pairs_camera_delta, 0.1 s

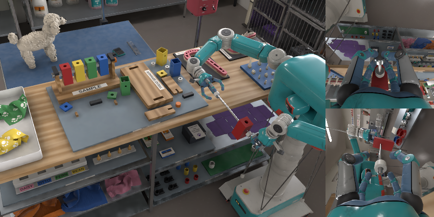R 270 -78 1669, 50 72 -48, 31 37 88, 62, tips 0 -38 123, 37 0 124, 0 37 123, -37 0 123. L 437 165 1514, -23 47 85, -28 80 -52, 16, tips 0 14 121, 14 0 122, 0 -15 122, -15 0 122. Base. Camera 1256, 6 -72 -69

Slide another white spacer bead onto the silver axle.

R: position x=+0 y=+0 z=+0 grip=+2 thumb thumb_x=+0 thumb_y=-1 thumb_z=+0 index index_x=+1 index_y=+0 index_z=+0 middle middle_x=+0 middle_y=+1 middle_z=+0 ring ring_x=-1 ring_y=+0 ring_z=+0 | L: position x=+0 y=-1 z=-1 rotation rx=+0.6 ry=-0.3 rz=+0.3 grip=-15 thumb thumb_x=-1 thumb_y=-24 thumb_z=-16 index index_x=-37 index_y=-8 index_z=-30 middle middle_x=-2 middle_y=+39 middle_z=-37 ring ring_x=+41 ring_y=-5 ring_z=-47 | base forward=+0 left=+0 turn_left=+0.0
